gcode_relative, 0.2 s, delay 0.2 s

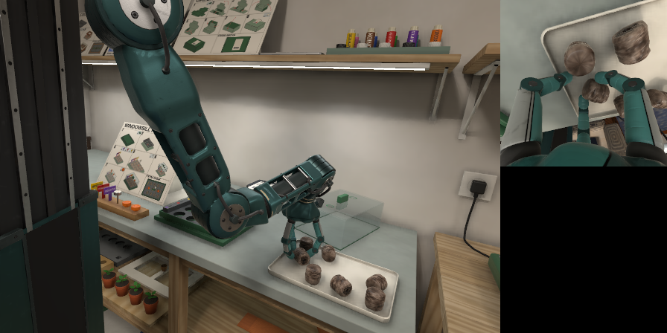R 367 318 25, 3 -8 -100, 36 -93 9, 42, tips 0 -29 153, 25 14 152, -25 14 152. Base. Camera 289 -395 421, -9 97 -24, 99 11 7

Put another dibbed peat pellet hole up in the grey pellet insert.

G91 G1 X0.9 Y-0.9 Z0.2 A3.9 B1.3 C0.1 S46.5
